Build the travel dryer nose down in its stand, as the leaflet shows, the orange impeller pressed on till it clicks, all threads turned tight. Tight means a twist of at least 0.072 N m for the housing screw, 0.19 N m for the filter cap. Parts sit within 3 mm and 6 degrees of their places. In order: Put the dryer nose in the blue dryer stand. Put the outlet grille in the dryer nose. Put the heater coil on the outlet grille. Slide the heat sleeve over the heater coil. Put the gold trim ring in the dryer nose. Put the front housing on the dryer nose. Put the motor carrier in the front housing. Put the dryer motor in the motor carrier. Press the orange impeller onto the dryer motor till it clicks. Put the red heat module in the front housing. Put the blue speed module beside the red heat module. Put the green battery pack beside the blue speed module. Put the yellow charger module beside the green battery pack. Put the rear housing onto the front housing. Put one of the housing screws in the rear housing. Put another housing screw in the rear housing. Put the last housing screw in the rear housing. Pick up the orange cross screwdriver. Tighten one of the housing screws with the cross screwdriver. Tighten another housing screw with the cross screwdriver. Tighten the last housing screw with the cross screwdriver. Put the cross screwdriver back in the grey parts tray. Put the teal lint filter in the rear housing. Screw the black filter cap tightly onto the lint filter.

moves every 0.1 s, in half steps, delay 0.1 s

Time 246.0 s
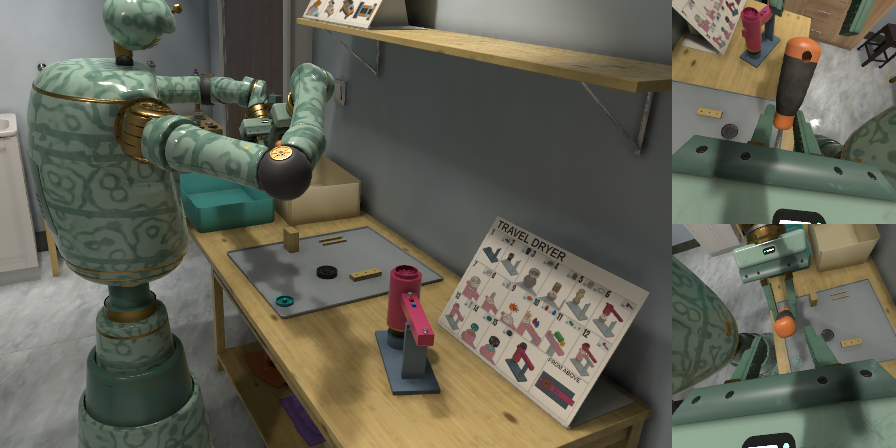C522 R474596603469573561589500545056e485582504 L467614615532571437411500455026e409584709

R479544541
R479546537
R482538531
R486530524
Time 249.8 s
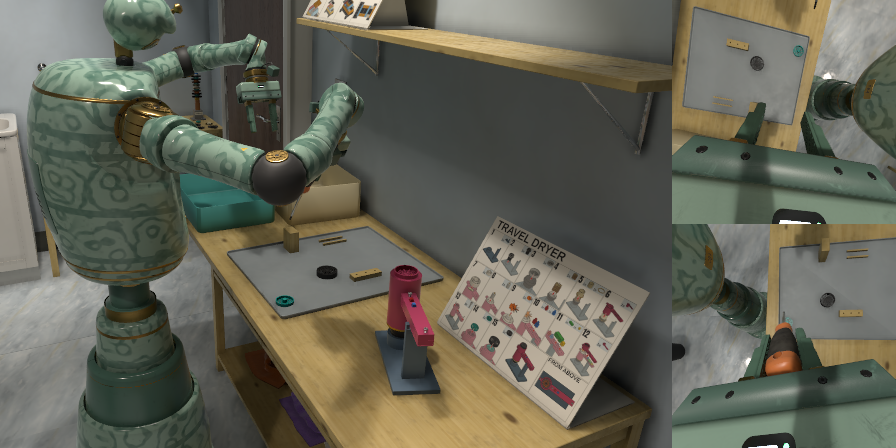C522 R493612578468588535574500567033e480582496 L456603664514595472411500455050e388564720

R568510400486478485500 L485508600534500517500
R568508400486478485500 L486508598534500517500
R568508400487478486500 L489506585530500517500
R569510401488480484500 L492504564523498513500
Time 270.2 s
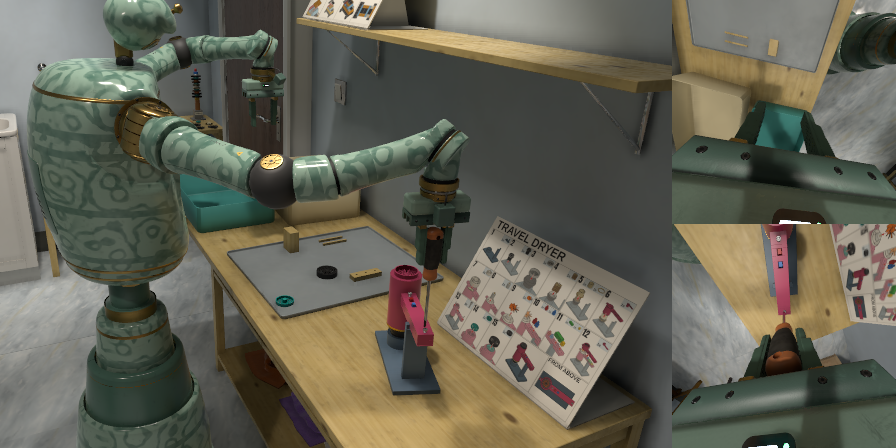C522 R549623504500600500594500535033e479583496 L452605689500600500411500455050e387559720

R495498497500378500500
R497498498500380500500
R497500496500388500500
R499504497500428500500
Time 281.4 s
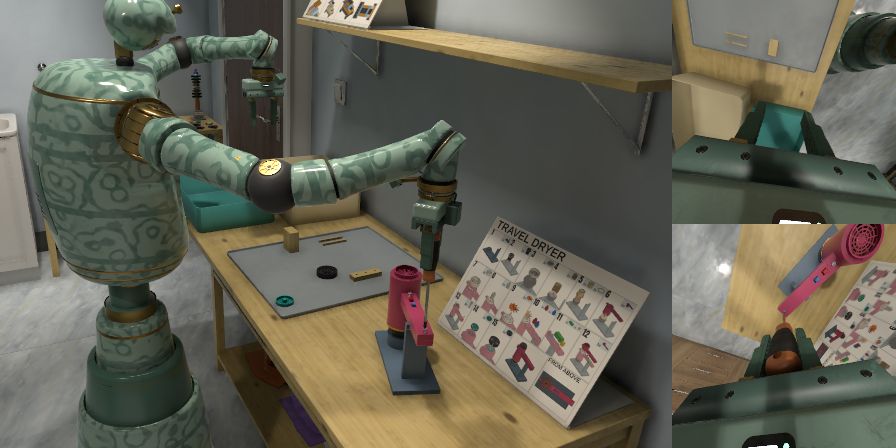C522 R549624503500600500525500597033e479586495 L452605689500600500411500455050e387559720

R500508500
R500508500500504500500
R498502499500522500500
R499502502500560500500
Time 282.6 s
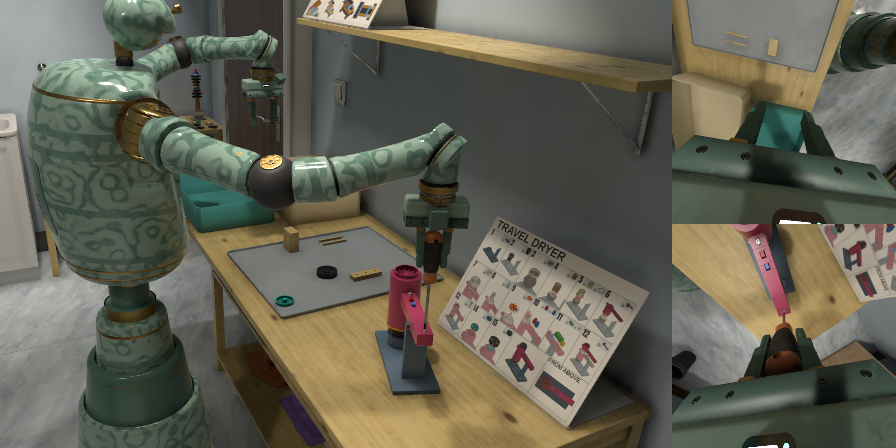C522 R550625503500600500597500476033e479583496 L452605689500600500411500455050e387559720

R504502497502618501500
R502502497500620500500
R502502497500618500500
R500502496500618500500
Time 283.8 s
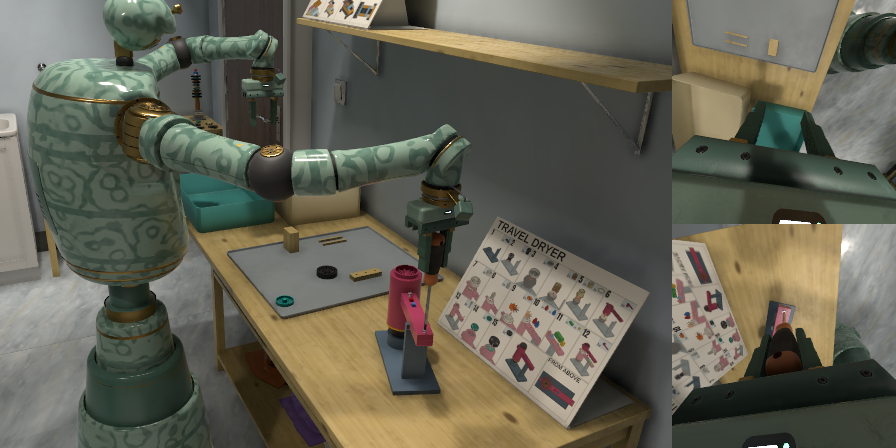C522 R550625501500600500405500468033e479579495 L452605689500600500411500455050e387559720

R497502498501610498500
R498502499500570500500
R500500500498528499500
hold
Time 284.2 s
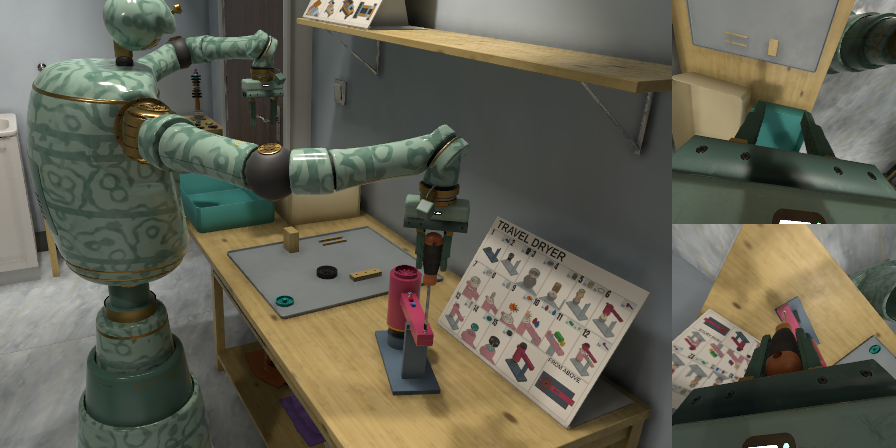C522 R549625501500600501402500519033e478579494 L452605689500600500411500455050e387559720

hold
R498502499500500500500
R498500499
R500496500500502500500
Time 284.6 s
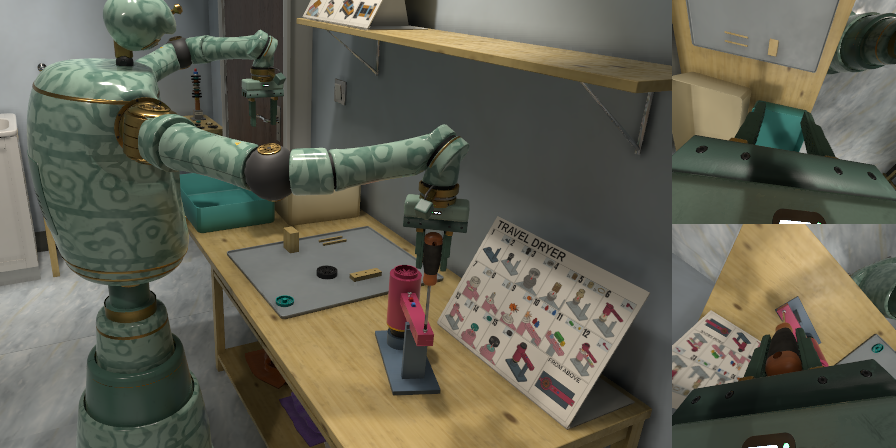C522 R549625501500600500402500520033e478579493 L452605689500600500411500455050e387559720

R500490500500494500500
R501490498500454500500e499492502
R503494499500408500500
R502498501500384500500
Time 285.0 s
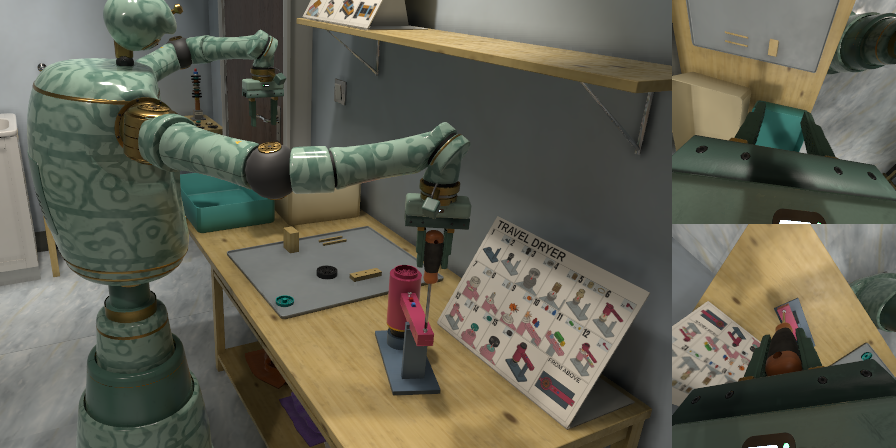C522 R550624501500600500401500488033e479578494 L452605689500600500411500455050e387559720

R503500502500380500500
R502500501500380500500
R502498501500378500500
R501498503498380499500
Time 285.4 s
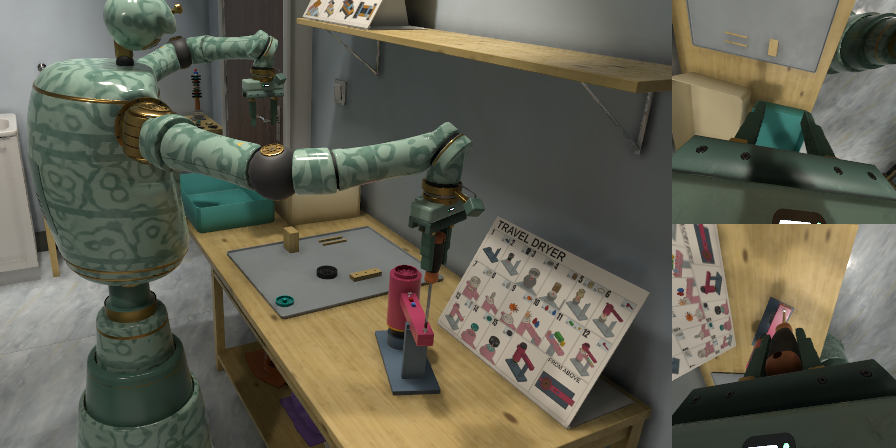C522 R551624502500600501436500423033e479579495 L452605689500600500411500455050e387559720

R502498505500380500500
R500498504500378500500
R498498503500378500500
R498500503500380500500
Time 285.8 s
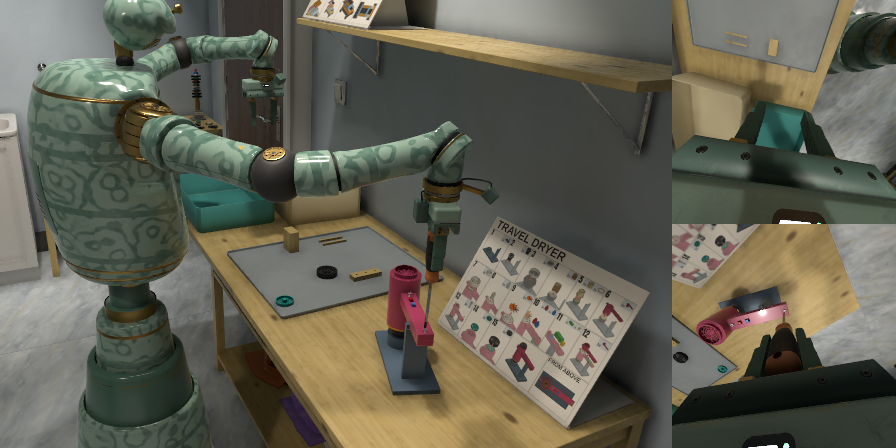C522 R551624502500600500529500404033e480581496 L452605689500600500411500455050e387559720

R497498505500380500500
R495498504500380500500
R496498503500380500500
R495500502500378500500
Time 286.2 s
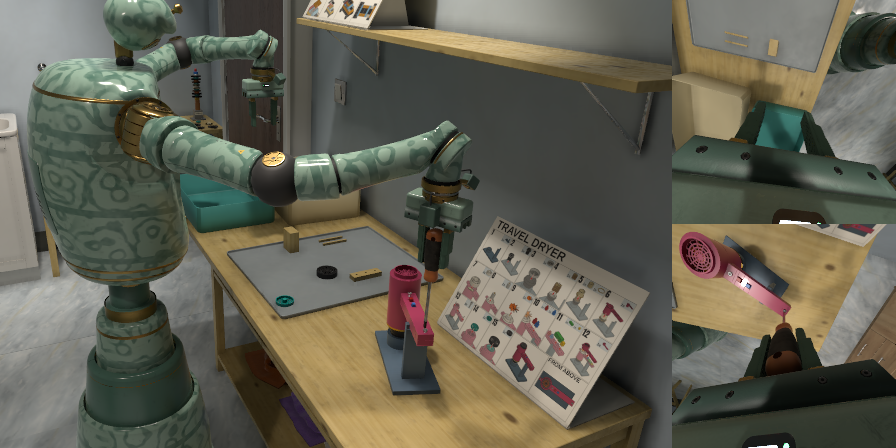C522 R550624503499600500587501450033e480582497 L452605689500600500411500455050e387559720

R495500502501378498500e495504493
R494498499501380498500
R495498497500380500500
R495498497500380500500
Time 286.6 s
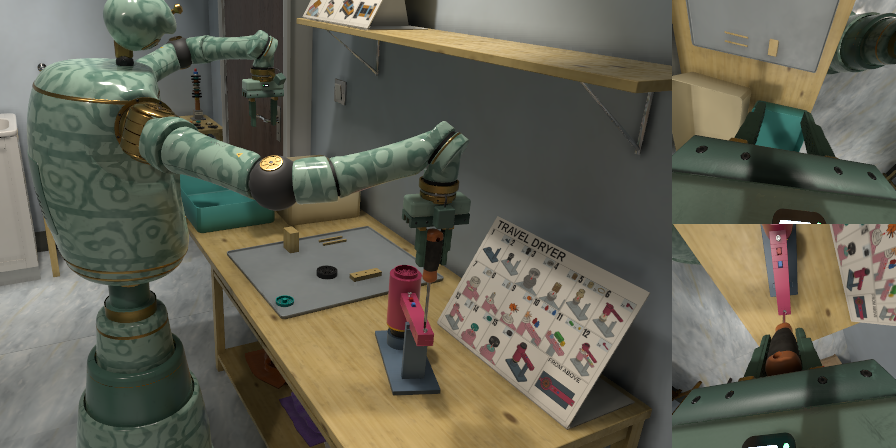C522 R549624503500600500594500535033e479584496 L452605689500600500411500455050e387559720

R497500498500380500500
R497498498501378498500
R497498498500386500500
R497498498500426500500
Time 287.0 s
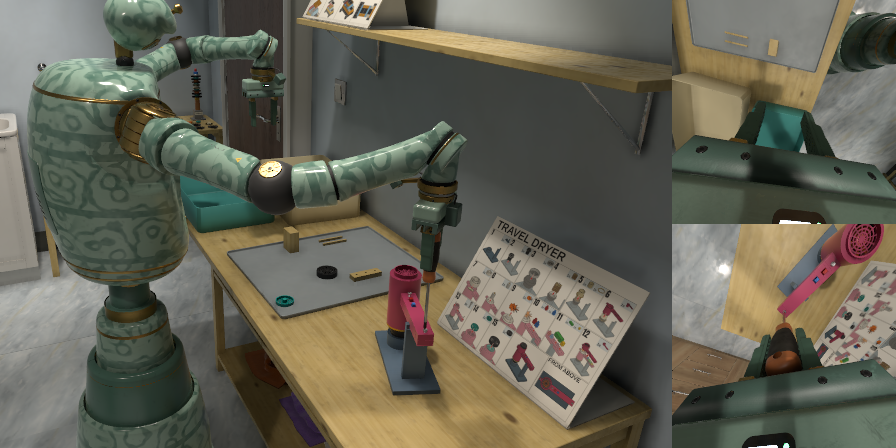C522 R549624503500600500534500594033e479586496 L452605689500600500411500455050e387559720

hold
hold
hold
R498504499
R500510500500504500500
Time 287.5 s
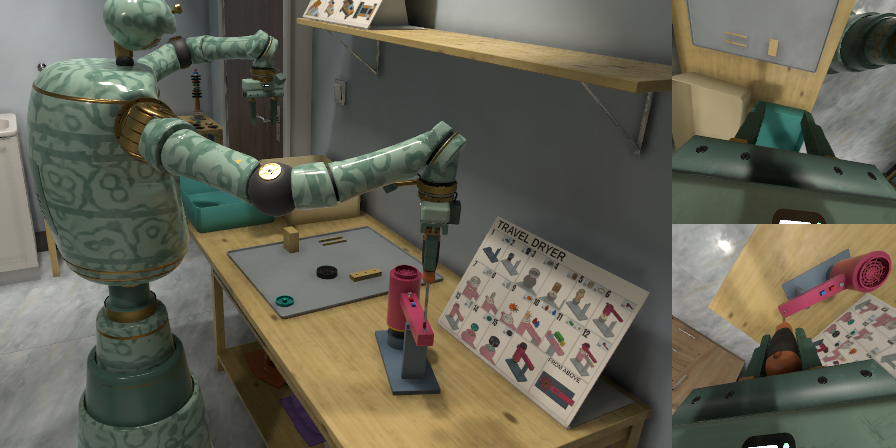C522 R549624503500600500513500599033e479587496 L452605689500600500411500455050e387559720

R500510500500510500500
R500504500500520500500
R499502502500558500500
R501504503500598500500
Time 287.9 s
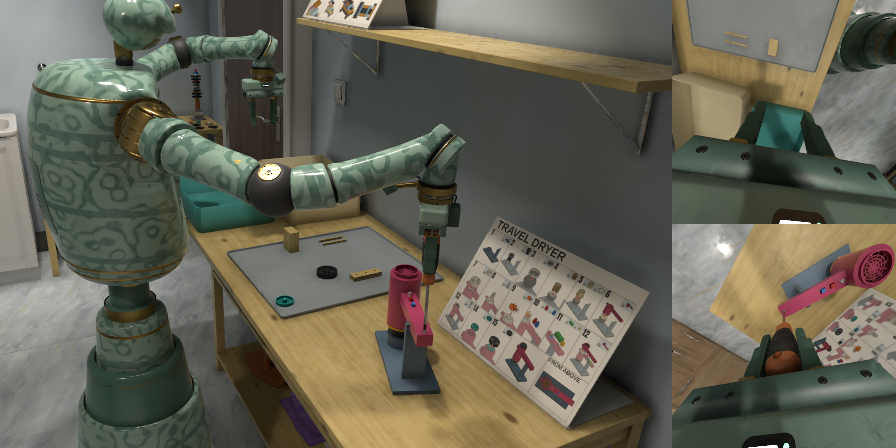C522 R549625503500600500524500597033e479587496 L452605689500600500411500455050e387559720

R503504504500620500500
R503504502500624500500
R503504502500624500500
R504504500502624501500
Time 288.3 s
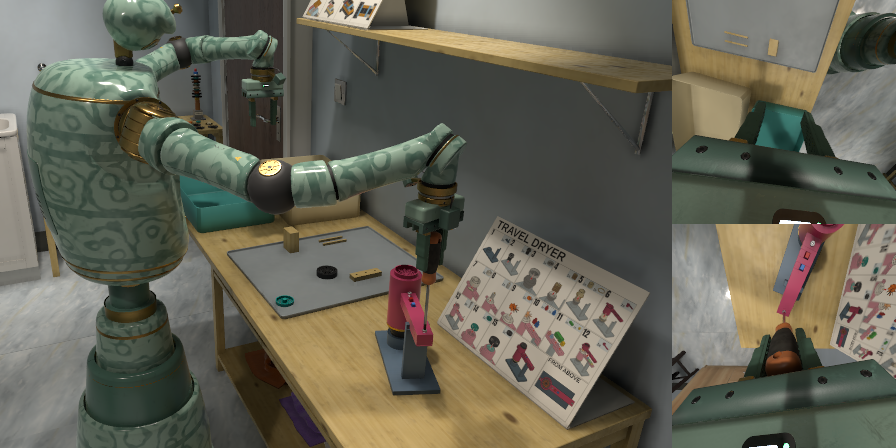C522 R549625503500600499589500547033e479585496 L452605689500600500411500455050e387559720

R504504500502624501500
R504502500500624500500
R503504499500624500500
R504504497500624500500
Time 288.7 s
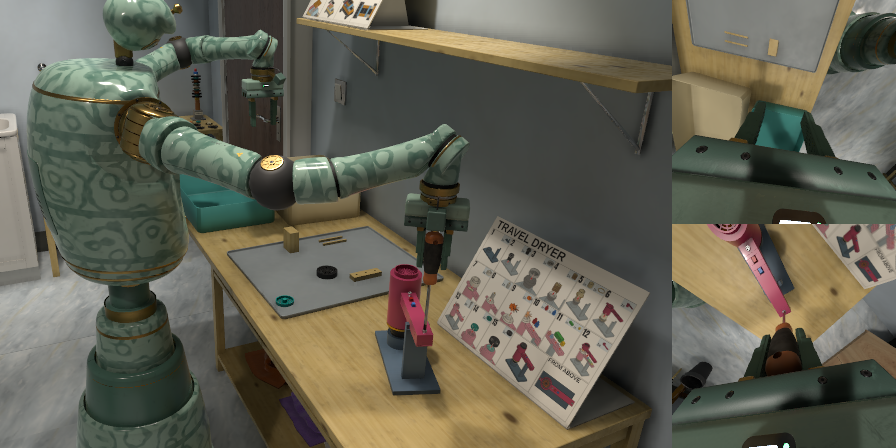C522 R550625503500600500596500471033e480584496 L452605689500600500411500455050e387559720

R504504497500626500500
R502502497500624500500
R500504496500624500500
R500504496501620498500
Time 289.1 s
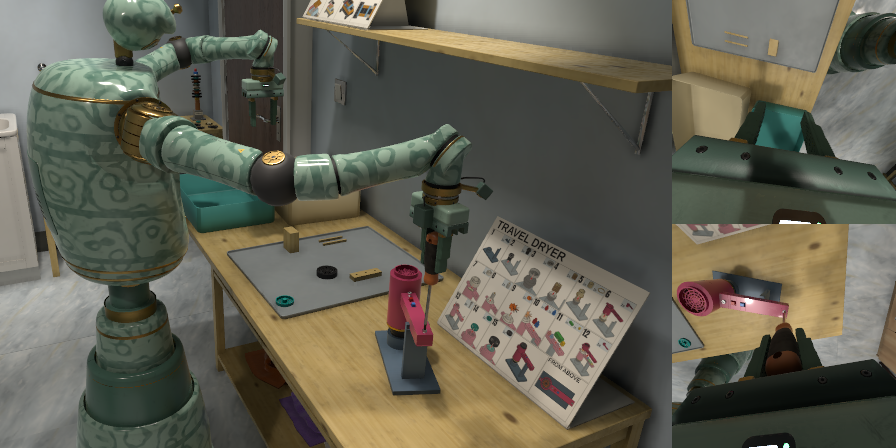C522 R551625503500600499538500408033e480582497 L452605689500600500411500455050e387559720

R500504496501598498500
R499502497500572500500
R501502498500560500500
R499504497500558500500
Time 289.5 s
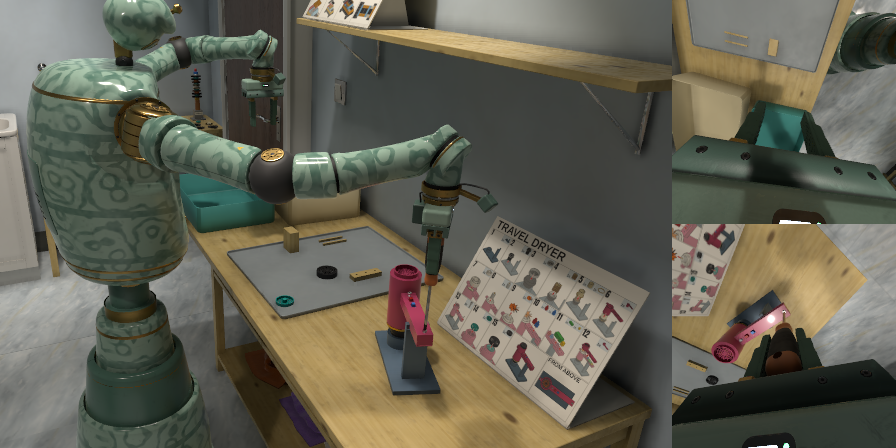C522 R551625502500600500470500405033e480581496 L452605689500600500411500455050e387559720

R499504497501556498500
R498504499501556498500
R498502499500556500500
R500502500500556500500
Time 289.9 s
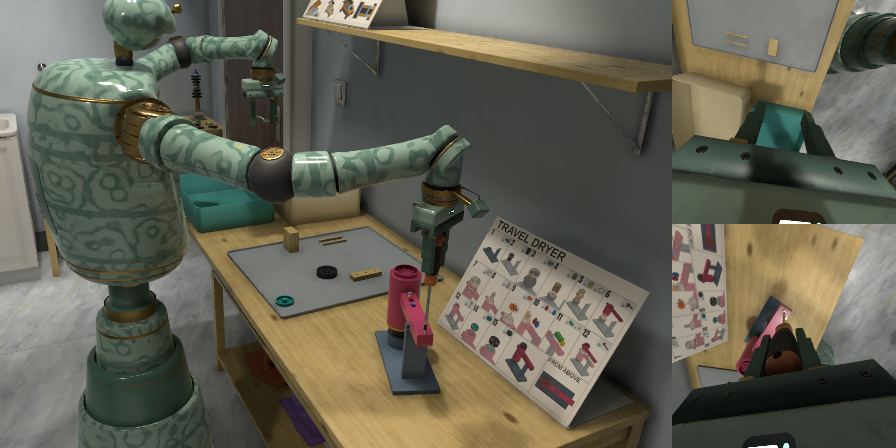C522 R550625501500600500434500424033e479580495 L452605689500600500411500455050e387559720

R498504499500556500500
R498504499500556500500
R498504499501556498500
R498502499500556500500
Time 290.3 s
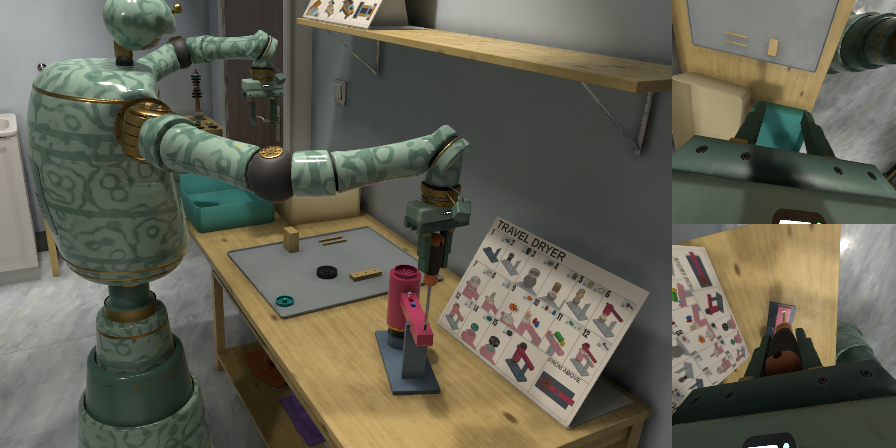C522 R550625501500600500410500455033e479580495 L452605689500600500411500455050e387559720

R498502499500556500500
R498504499500556500500
R498504499501556498500
R498502499500556500500
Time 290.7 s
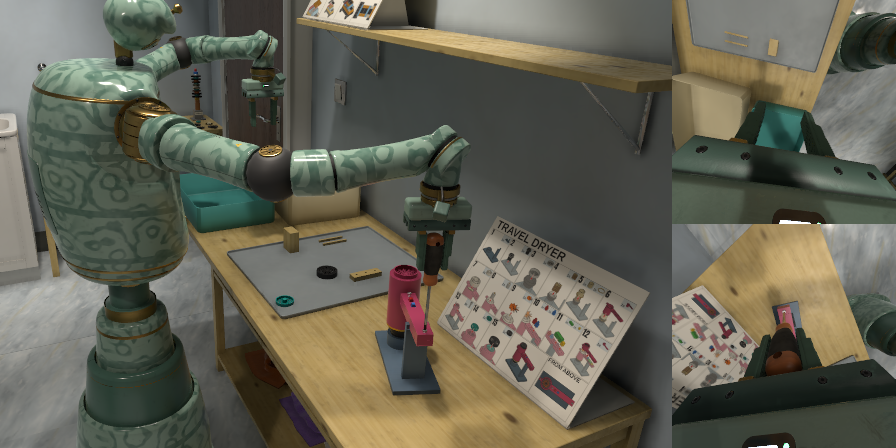C522 R550625501500600500400500499033e478579494 L452605689500600500411500455050e387559720

R499502502500556500500e496490495
R499504502498552499500
R500502500500534500500
hold
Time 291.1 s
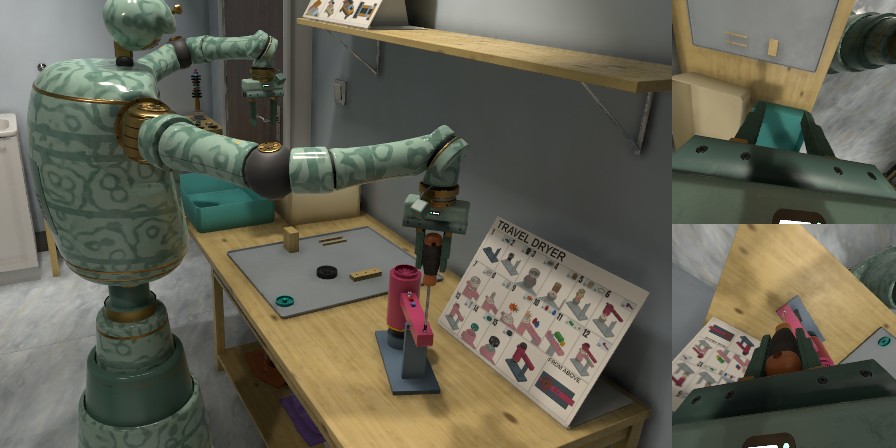C522 R549625501500600500405500532033e478578493 L452605689500600500411500455050e387559720

hold
hold
R498496499499502497500
R500490500499496497500
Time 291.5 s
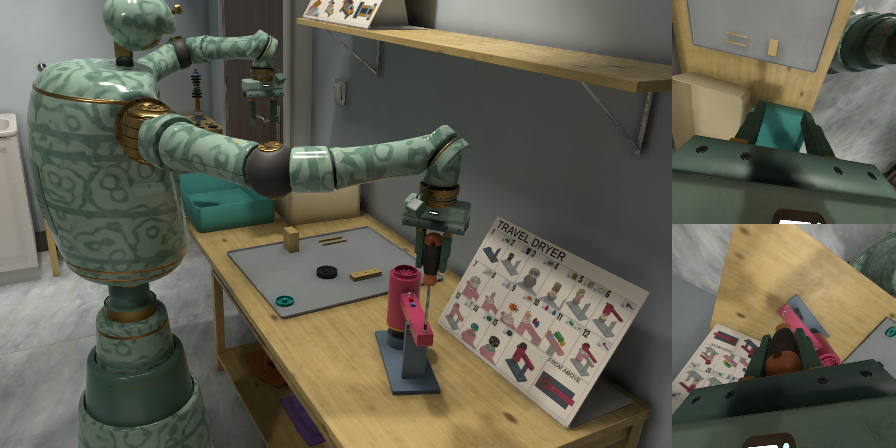C522 R549625501500600500407499538033e478578494 L452605689500600500411500455050e387559720

R501490498500454500500
R503494499500408500500
R502498501500384500500
R503500502498380499500
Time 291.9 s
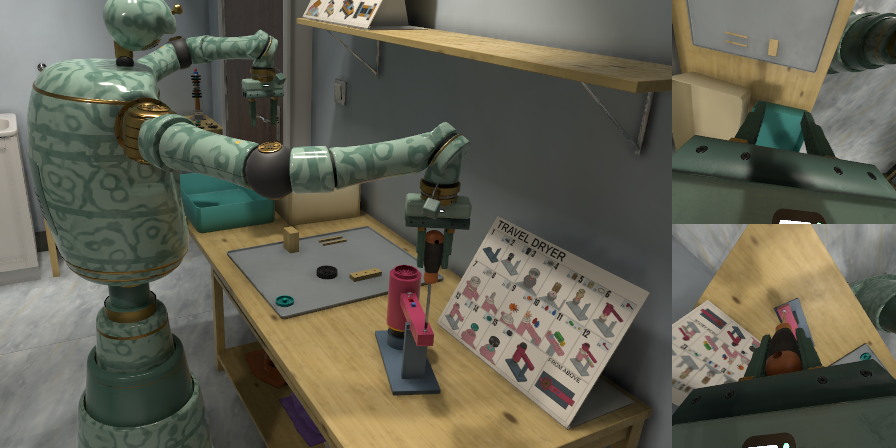C522 R550624501500600501400500496033e478578494 L452605689500600500411500455050e387559720

R503500502500380500500
R503498502500380500500
R501498503500380500500
R500498504500380500500
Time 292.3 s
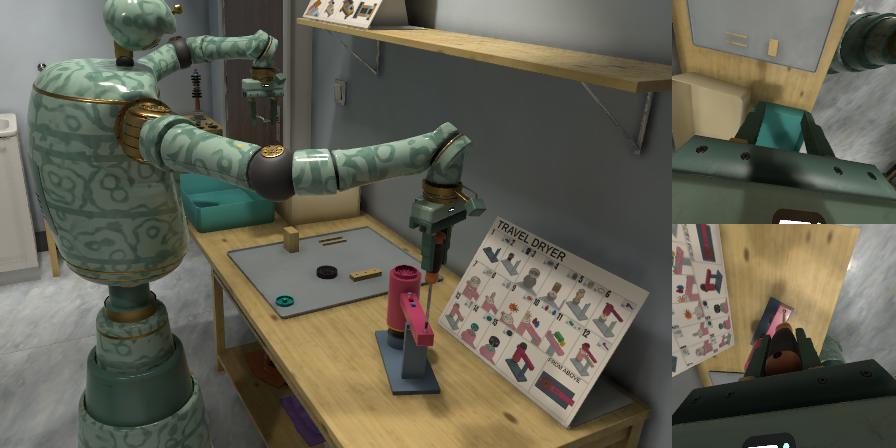C522 R551624502500600500438500421033e479579495 L452605689500600500411500455050e387559720

R500500504500378500500
R500500504498380499500
R498498503498378499500
R498498503500378500500
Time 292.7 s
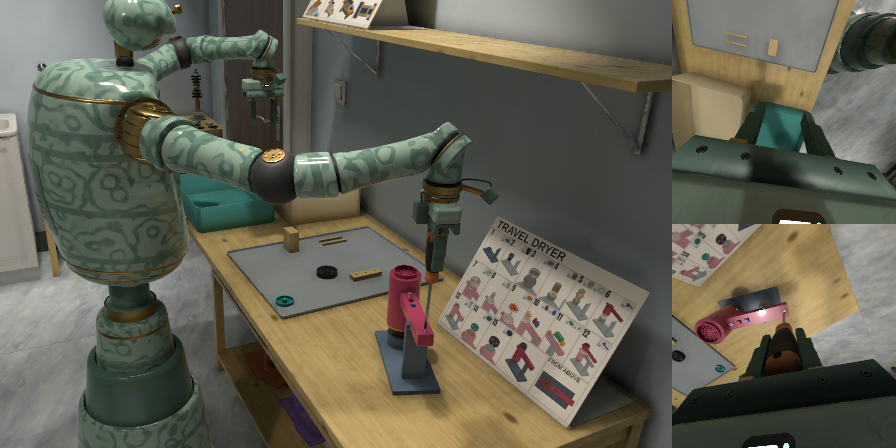C522 R551624503500600500531500405033e480582496 L452605689500600500411500455050e387559720

R496498503500380500500
R496500503500380500500
R496498503500380500500
R496498503500380500500
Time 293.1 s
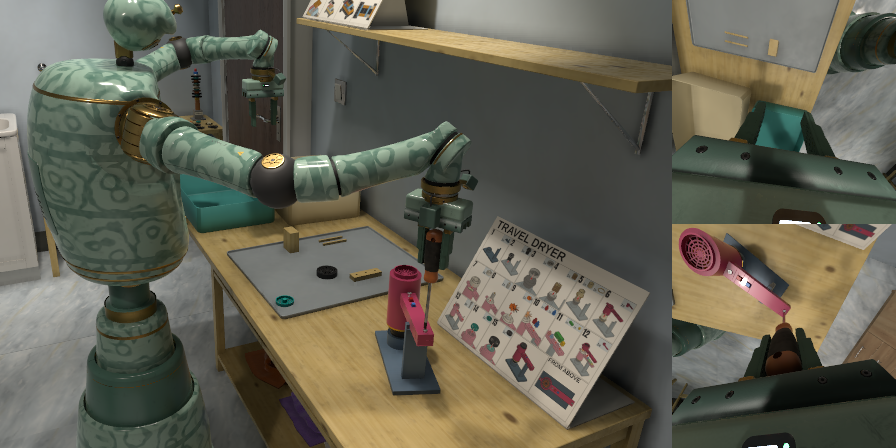C522 R550624503500600500588500453033e480583496 L452605689500600500411500455050e387559720

R495498502500380500500e496500495
R493500501500378500500
R494498499500380500500
R495498497500380500500
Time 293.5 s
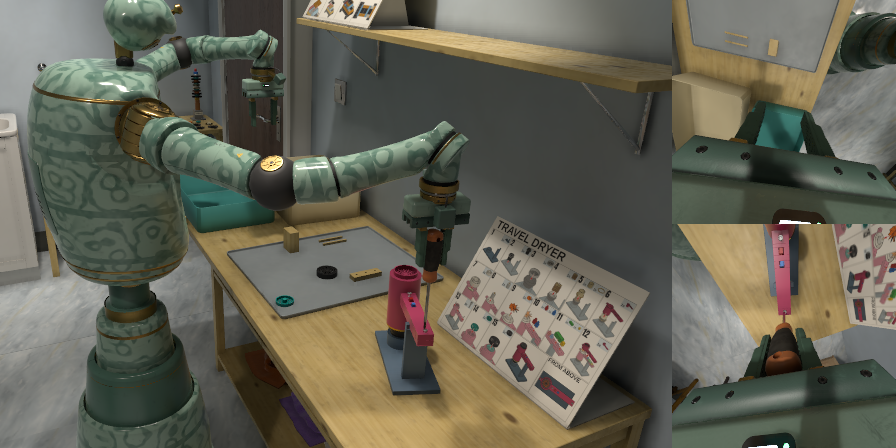C522 R549624503500600500588500547033e479584496 L452605689500600500411500455050e387559720

R497498498500380500500
R497500498501386498500
R497500498501426498500
hold
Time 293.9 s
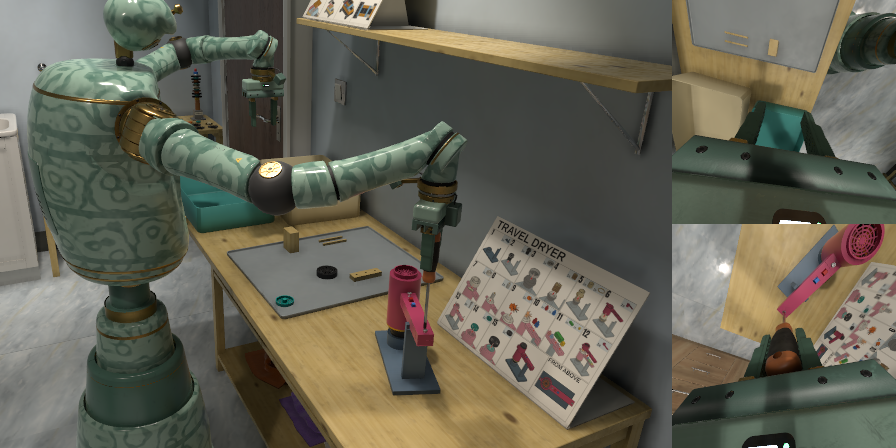C522 R549624503500600500533500594033e479586496 L452605689500600500411500455050e387559720

R500498500500496500500
R500498500
hold
hold
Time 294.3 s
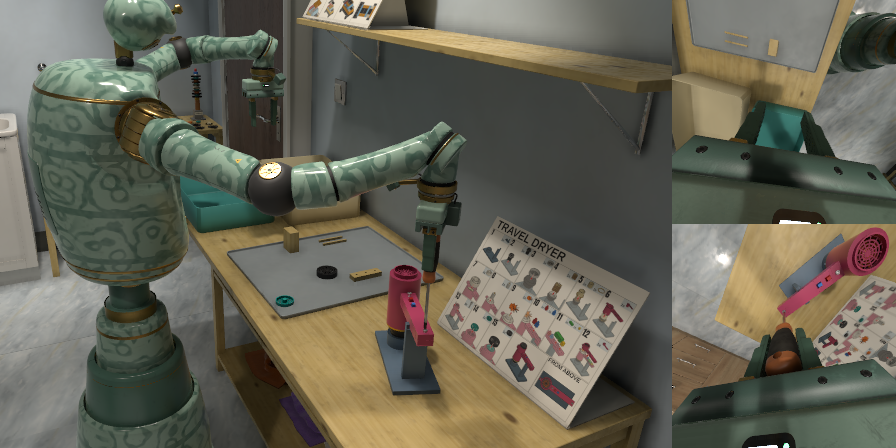C522 R549624503500600500531500595033e479586496 L452605689500600500411500455050e387559720

R498504499500502500500
R500510500500504500500
R500508500500510500500
R499504502500516500500
R499504502500538500500
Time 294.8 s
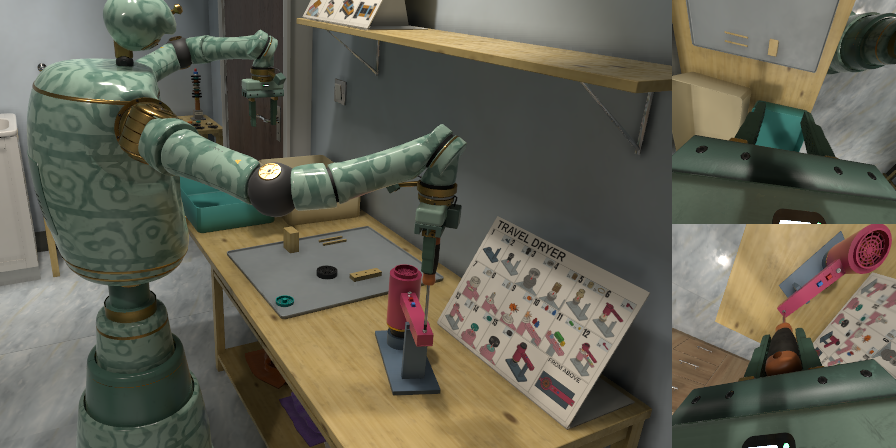C522 R549625503500600500534500594033e479587496 L452605689500600500411500455050e387559720

R501504503500560500500
R502504501502570501500
R502504501502572501500
R502504501500572500500
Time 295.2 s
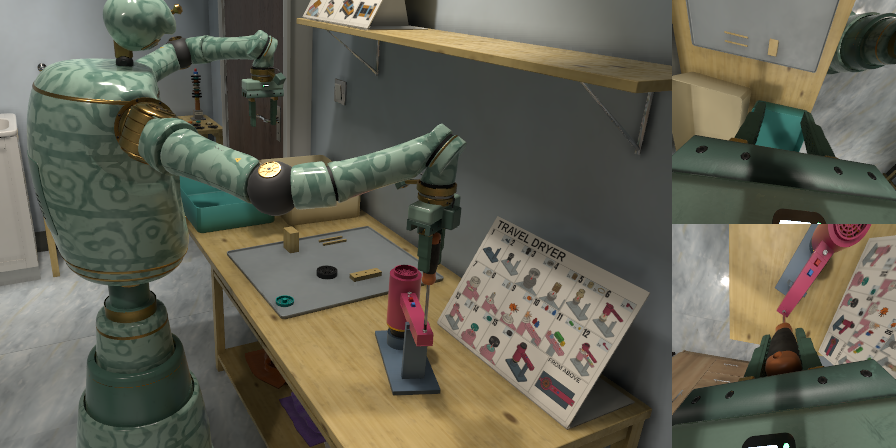C522 R549625503500600500570500571033e479586496 L452605689500600500411500455050e387559720

R502504501500572500500
R502504501500574500500
R502504501500574500500
R502504501502574501500
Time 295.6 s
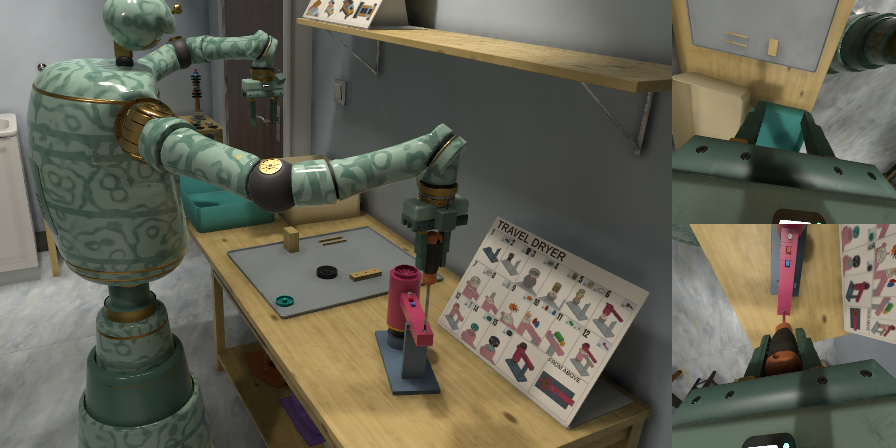C522 R550625503500600499596500526033e479585496 L452605689500600500411500455050e387559720

R503502499502574501500
R503504499502574501500
R503504499500574500500
R502504501500572500500
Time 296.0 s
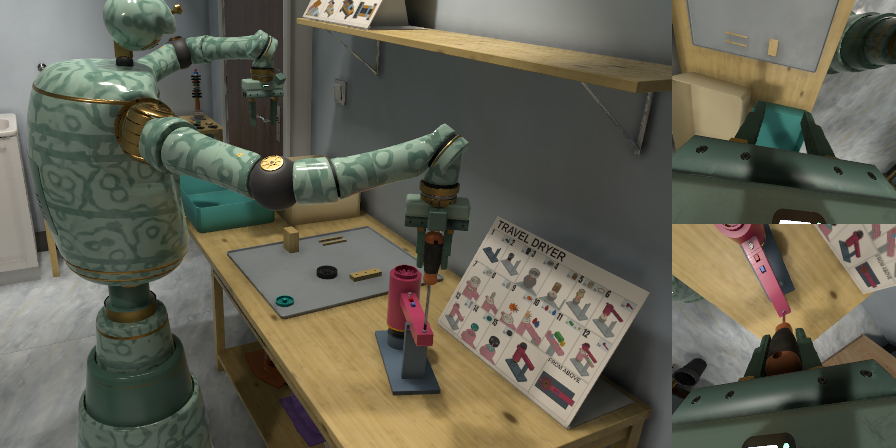C522 R550625503500600500598500481033e480584496 L452605689500600500411500455050e387559720

R501504498500574500500
R501504498502574501500
R501502498502574501500
R501502498500572500500
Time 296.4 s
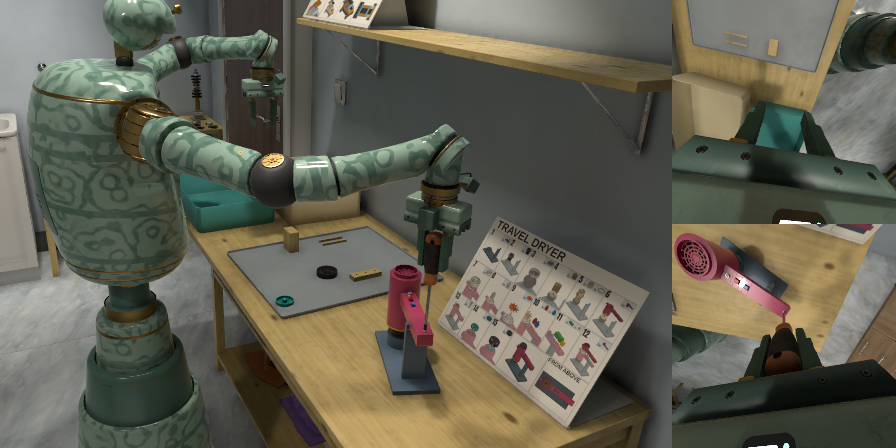C522 R550625503500600500575500434033e480583496 L452605689500600500411500455050e387559720

R501504498500572500500
R501504498500574500500
R501502498500574500500
R499502497500574500500
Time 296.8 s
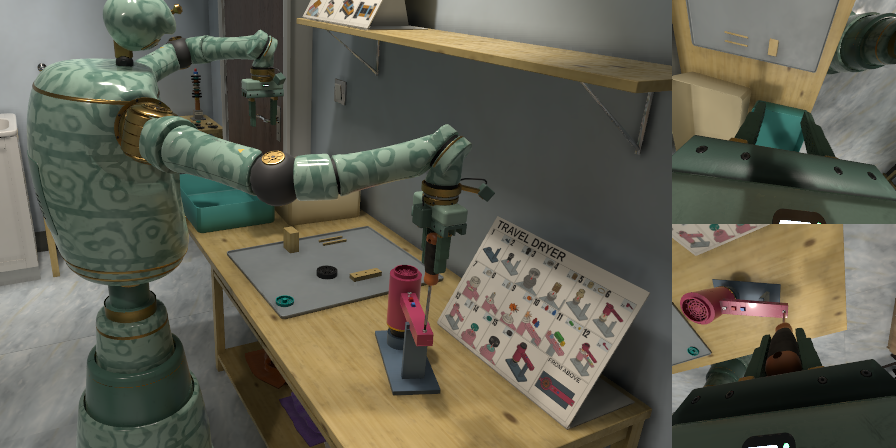C522 R551625503500600500526500404033e480582497 L452605689500600500411500455050e387559720

R499502497501574498500
R499502497501574498500
R499502497502572501500
R499502497502572501500
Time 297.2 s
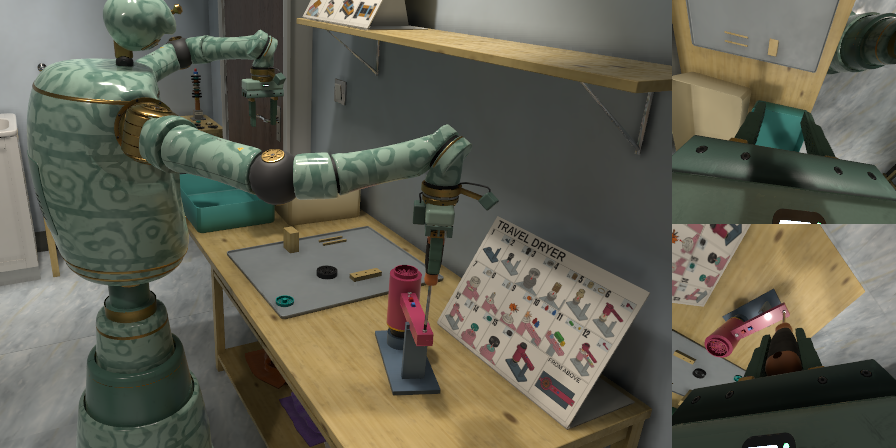C522 R551625502500600500481500402033e480581496 L452605689500600500411500455050e387559720

R498502499500574500500
R497502498501574498500
R497502498501574498500
R498502499500572500500
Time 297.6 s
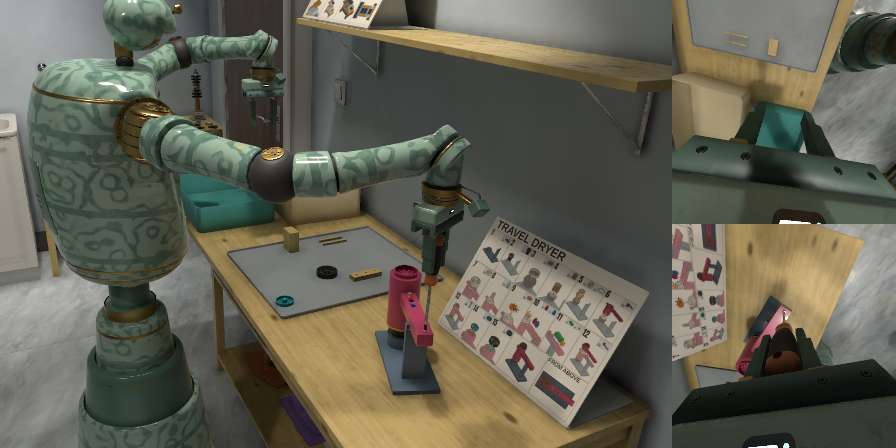C522 R550625502500600500434500425033e479581495 L452605689500600500411500455050e387559720

R498502499500572500500
R498502499500572500500
R497502498501574498500
R497502498501574498500
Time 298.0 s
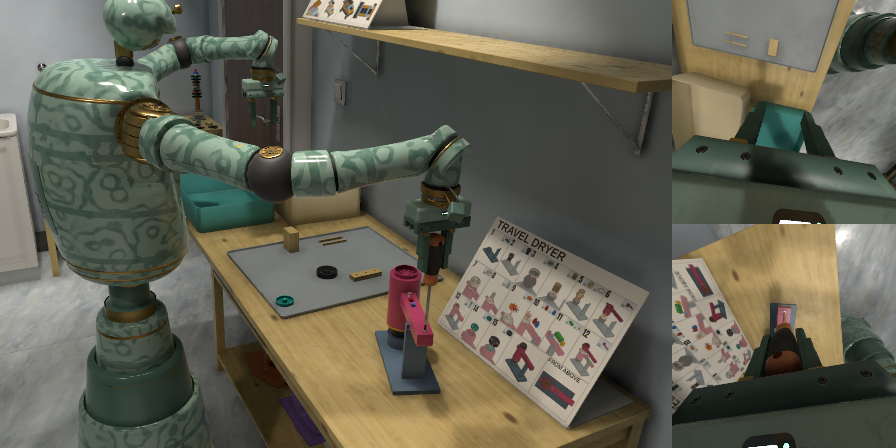C522 R550625501500600500406500467033e479580495 L452605689500600500411500455050e387559720

R498502499500574500500
R497502501500572500500
R497502501500568500500
R498502499500544500500
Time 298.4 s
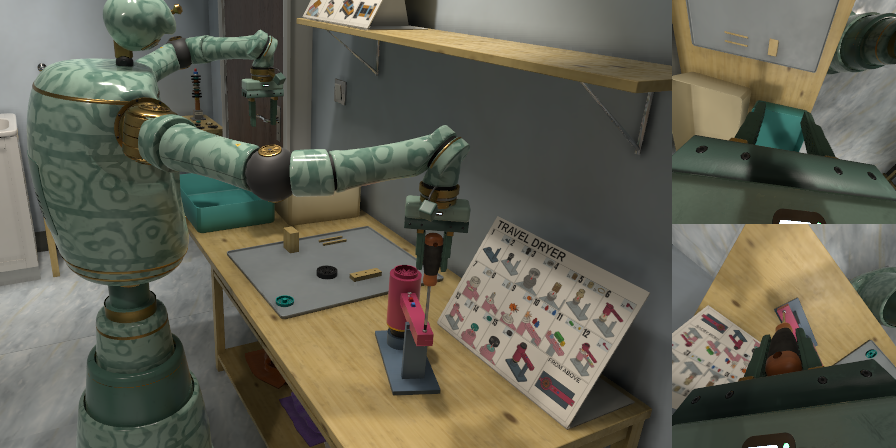C522 R549625501500600500402500519033e478579494 L452605689500600500411500455050e387559720

R500502500500518500500
hold
hold
R500496500500502500500
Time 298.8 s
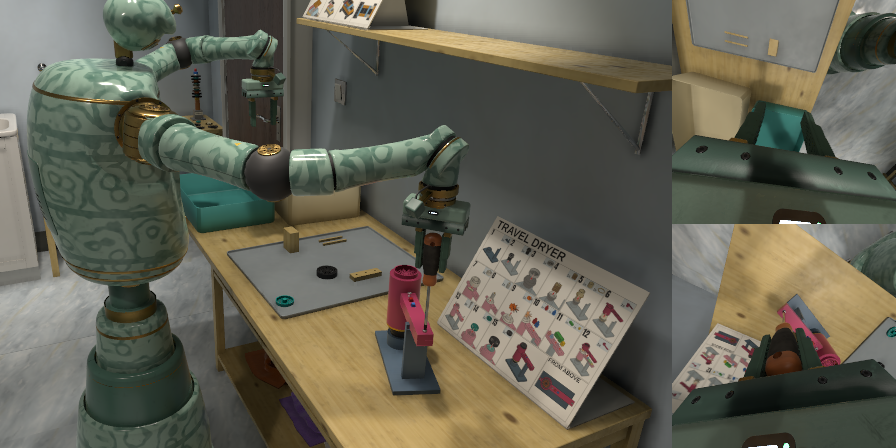C522 R549625501500600500408500538033e478579493 L452605689500600500411500455050e387559720

R500490500500496500500
R501490498500454500500
R503494499500408500500
R503498499500384500500
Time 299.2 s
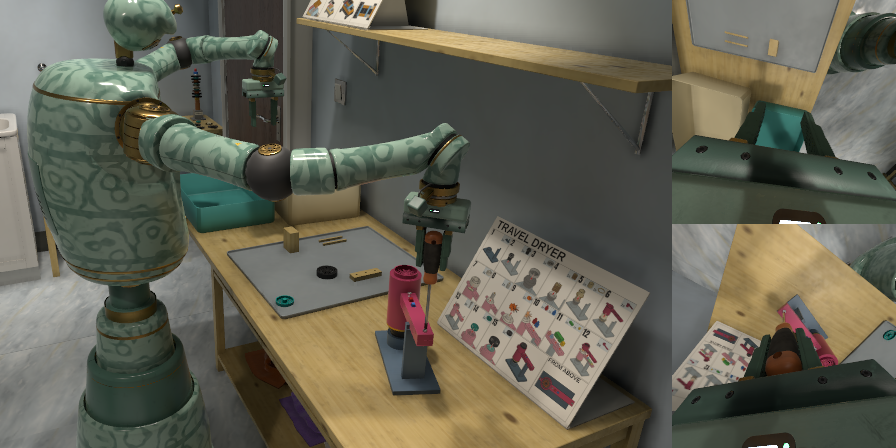C522 R550624501500600500404500527033e478579494 L452605689500600500411500455050e387559720

R502498501500380500500e503500504
R502498501500380500500
R503498502501380498500
R501500503500378500500
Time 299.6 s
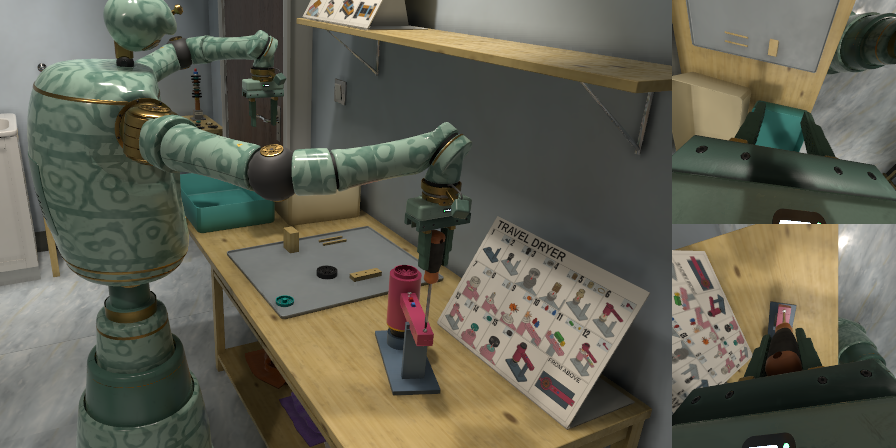C522 R550624502500600500416500445033e479579495 L452605689500600500411500455050e387559720

R501498503500380500500
R500498504500380500500
R500498504500378500500
R500500504498378499500
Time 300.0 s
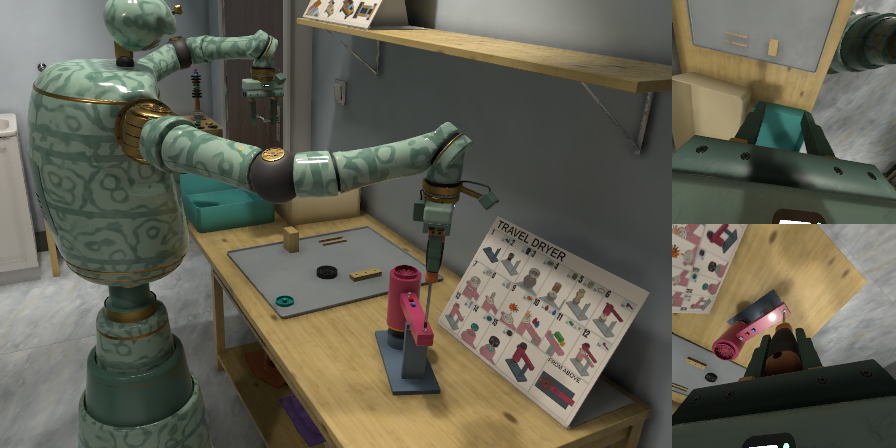C522 R551624502500600501499501400033e480581496 L452605689500600500411500455050e387559720

R498500503500380500500
R497498505500380500500
R496498503500380500500
R495498502500380500500
